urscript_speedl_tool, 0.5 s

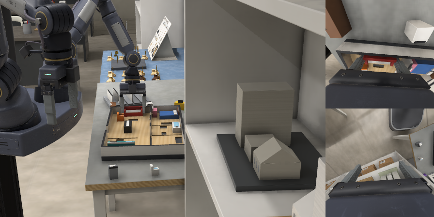R -251 371 1056, 0 100 0, 25 0 97, 110. L -140 664 1874, 1 95 -31, 100 0 3, 80. Base. Camera 709, -1 33 94, 100 2 0

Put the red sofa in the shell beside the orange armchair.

speedl(in_tool([0.004, 0.015, 0.001, -0.06, -0.04, 0.00]), a=5) # right
rq_move(0) # right
speedl(in_tool([0.002, 0.001, 0.002, 0.00, 0.00, 0.00]), a=5) # left
rq_move(93) # left
set_base([0.000, 0.000, 0.000])
